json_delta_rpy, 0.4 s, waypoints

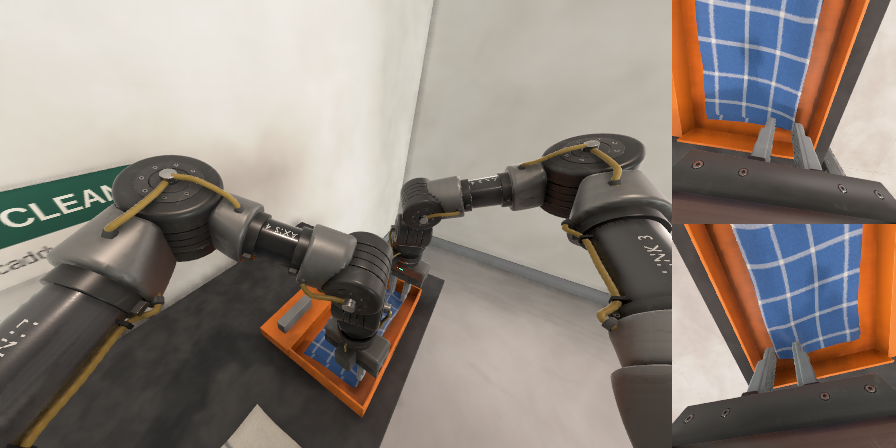R 518 -269 48, 0 1 -100, 76 65 0, 24. L 356 -99 47, 0 0 -100, -75 -66 0, 24. Base. Camera 139 -20 542, 83 -16 -54, -20 -98 0

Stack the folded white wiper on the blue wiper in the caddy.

{"right": {"position": {"x": -22.9, "y": 79.0, "z": 24.9}, "rotation": {"roll": -0.7, "pitch": -0.2, "yaw": -8.0}, "grip": 0.27}, "left": {"position": {"x": 1.9, "y": 82.9, "z": 21.0}, "rotation": {"roll": 0.0, "pitch": -0.2, "yaw": -6.5}, "grip": 0.27}, "base": {"forward": 0.2, "left": 0.0, "turn_left": 0.0}}
